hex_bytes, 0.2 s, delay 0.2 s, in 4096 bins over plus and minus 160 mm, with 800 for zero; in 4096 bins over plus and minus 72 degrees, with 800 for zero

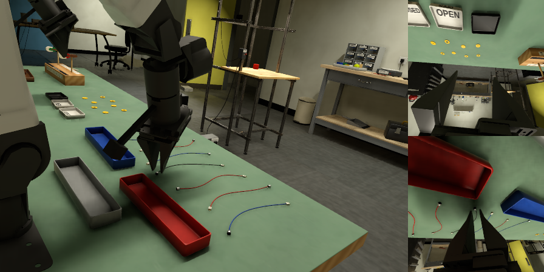R -53 252 509, 10 92 37, -96 -1 30, 16. L -426 116 931, 48 78 40, -55 -9 83, 75. Camera 270, 5 33 94, 99 -14 0

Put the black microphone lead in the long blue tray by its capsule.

7F77F280480A7FB7FEE74800800800800800800000
